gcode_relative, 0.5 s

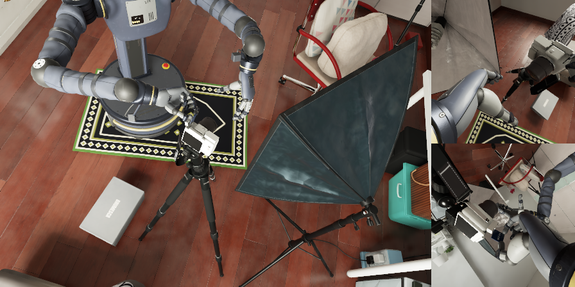R 702 -61 991, 89 45 0, -41 81 -41, 10, tips 17 29 107, 19 63 108, 6 45 63, -10 43 56, -22 42 51. L 662 97 906, -16 -53 -83, -96 -10 25, 96, tips 15 12 123, 21 -106 124, 4 -106 125, -13 -107 122, -28 -104 102. Camera 1125 -356 1817, -33 32 -89, 48 86 14

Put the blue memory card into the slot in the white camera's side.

T1 G91 G1 X1.7 Y-1.4 Z-8.2 A0.0 B0.0 C0.0 S0.0
